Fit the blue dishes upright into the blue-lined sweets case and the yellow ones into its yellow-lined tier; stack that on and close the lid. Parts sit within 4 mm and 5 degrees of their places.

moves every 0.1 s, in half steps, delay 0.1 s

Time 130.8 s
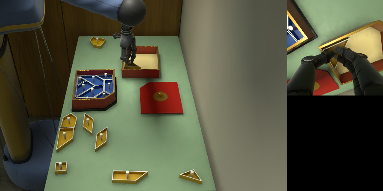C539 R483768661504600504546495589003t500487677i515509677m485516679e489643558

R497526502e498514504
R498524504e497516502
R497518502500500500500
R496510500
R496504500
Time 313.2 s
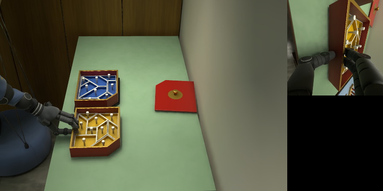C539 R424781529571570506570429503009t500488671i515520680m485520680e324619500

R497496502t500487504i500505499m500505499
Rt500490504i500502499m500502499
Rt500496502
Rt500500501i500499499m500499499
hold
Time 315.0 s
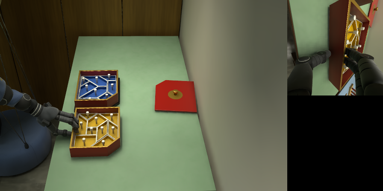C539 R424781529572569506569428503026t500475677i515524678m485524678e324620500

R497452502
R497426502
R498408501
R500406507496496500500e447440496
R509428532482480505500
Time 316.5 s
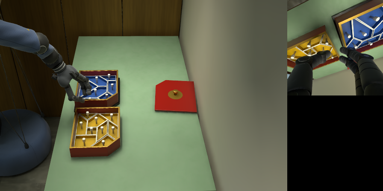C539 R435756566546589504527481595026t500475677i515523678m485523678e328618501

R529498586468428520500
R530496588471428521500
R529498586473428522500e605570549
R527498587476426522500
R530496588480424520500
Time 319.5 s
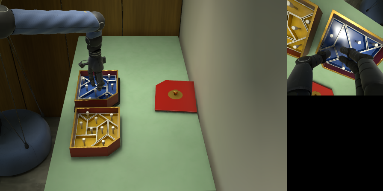C539 R447761592500600500456500590026t500475677i515523678m485523678e374638523

hold
R491494486500512493500
R483492470501528487500
R475490450504546481500
R469490437508558476500
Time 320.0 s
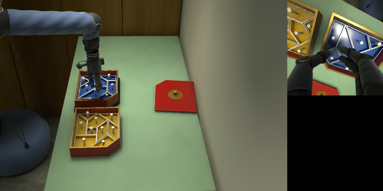C539 R446760589504600500466501594026t500475677i515523678m485523678e368637519

R466488427512564474500
R466488427514566474500
R469490429517564475500
R469492429522562474500
R468492430525562472500
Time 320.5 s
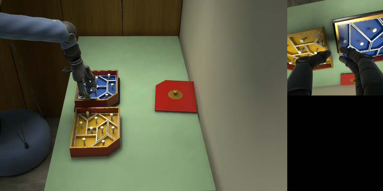C539 R439758570526596501522493597026t500475677i515523678m485523678e342628505

R467496429528562473500
R466500427531560473500
R467502426533558474500e417460484
R468504428535556473500
R468506428538556474500
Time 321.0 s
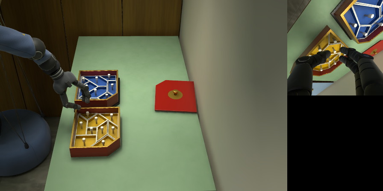C539 R432758551549587503565462566026t500475677i515523678m485523678e318615499

R467508426541554474500
R469506429541548474500
R472504442535538477500
R480502458527528483500
R489500479515516490500
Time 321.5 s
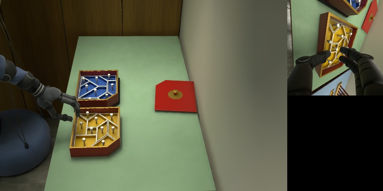C539 R425760532568574504572433514025t500475677i515523678m485523678e306609497

hold
hold
hold
hold
hold
R498500501
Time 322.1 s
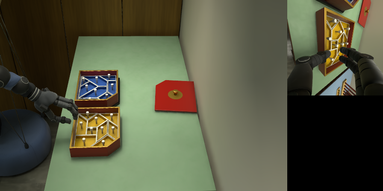C539 R424760529571570505570429505025t500475677i515523678m485523678e306609497

hold
hold
hold
R498510504
R498526504
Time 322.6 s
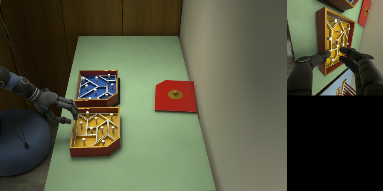C539 R424761529571570504570429505025t500475677i515523678m485523678e306609497

R499546503
R499560503
R501564502
R498558501
R497538502
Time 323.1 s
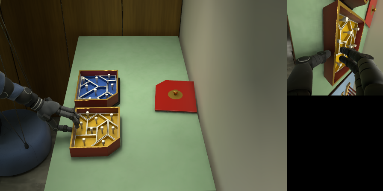C539 R425776529571571505570429505026t500475677i515523678m485523678e316616498

R497520502
R497506502
hold
hold
Rt500504500i500496500m500496500
Rt500505500i500495500m500495500
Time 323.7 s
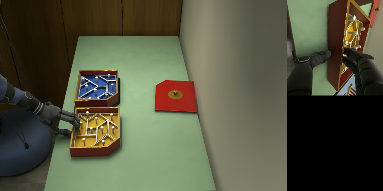C539 R425780530571570505570429505025t500475677i515523678m485523678e321620499

Rt500505500i500495500m500495500
Rt500499500i500495500m500495500
Ri500495500m500495500
Ri500495500m500495500
Ri500495500m500495500
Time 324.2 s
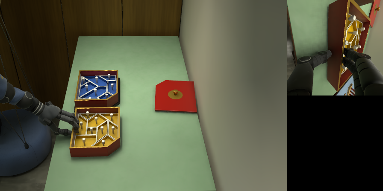C539 R425780530571571505570429505017t500477677i515517678m485517678e321620499

Rt500507498i500496499m500496499
Rt500519493i500488495m500488495
Rt500529486i500480490m500480490
Rt500529485i500477488m500477488
Rt500527487i500475488m500475488
Rt500525489
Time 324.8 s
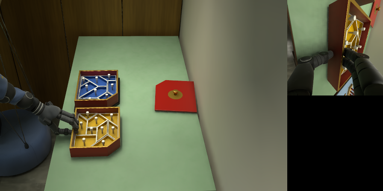C539 R425780530570571505571430505008t500484674i515514678m485514678e321620499

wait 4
R498494501
hold
hold
R498490501501500494500t500524489i500475487m500475487
R498486501501500490500
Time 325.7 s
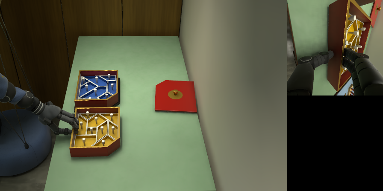C539 R425780530570572505571430505007t500484674i515513678m485513678e321620499

R496476500500500486500
R494464502502500485500
R497446502500500486500
R498430501e462480493
R494416502
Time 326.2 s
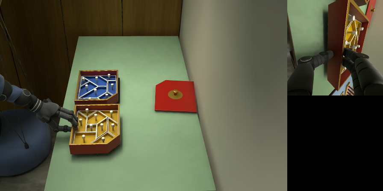C539 R424774529573569505568427505008t500483674i515514679m485514679e318617498

R494416502
R497422502t500524489i500473486m500473486
R499432503
R501442502
R499458503
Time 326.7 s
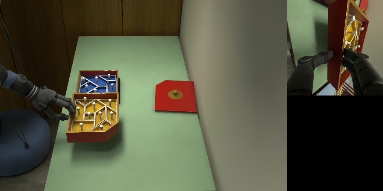C539 R424756529572569504569427505008t500483675i515514679m485513679e303607497

R498474501
R499484503
hold
R498490504503500486500
R497490502502500485500
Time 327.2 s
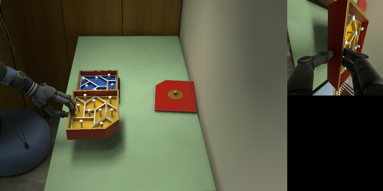C539 R424752529573569505568427505008t500483675i515513679m485514679e300605497

hold
hold
R497490502501500487500
R498490504503500486500
R496490512t500524490i500473485m500474485
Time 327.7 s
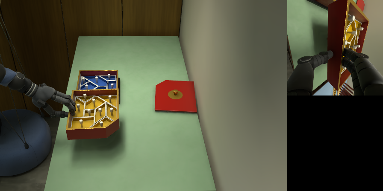C539 R424752529574567505566425505008t500483675i515513679m485513679e300605497

R495490529501502487500
R493490552
R492488576501500490500
R490488589
R491490594
